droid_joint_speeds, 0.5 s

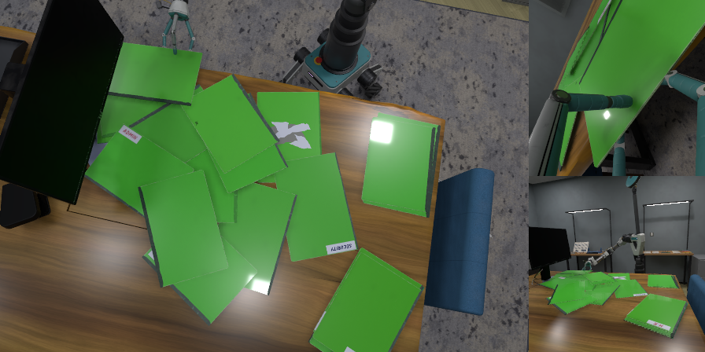R joints 23 58 -37 78 -25 31 -104, 701 -320 20, 72 63 -29, -22 -19 -96, 54, tips 0 16 186, 34 25 199, -34 25 200. Torso joints 262. Base. Camera 994 561 1418, -17 -18 -97, -76 65 1

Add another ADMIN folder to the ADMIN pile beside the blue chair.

[-0.24, 0.13, 0.14, 0.47, -0.02, -0.31, 0.09, 0.65, 0.000, 0.003, -0.001, 0.000, 0.000, 0.000, 0.000, 0.000, 0.000, 0.000, 0.000, 0.000, 0.000]
